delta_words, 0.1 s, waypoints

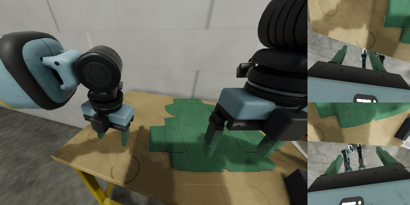R 162 185 130, 0 100 0, 100 0 0, 100. L -123 253 217, -13 99 7, 96 14 -24, 67. Base. Camera 1196, 0 52 86, 100 0 0

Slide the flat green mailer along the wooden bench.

R right 23 down 31 away 40 tipaway 0 L right 8 down 26 near 22 tipaway 3 cw 15 tipleft 8 close 33 B501500500
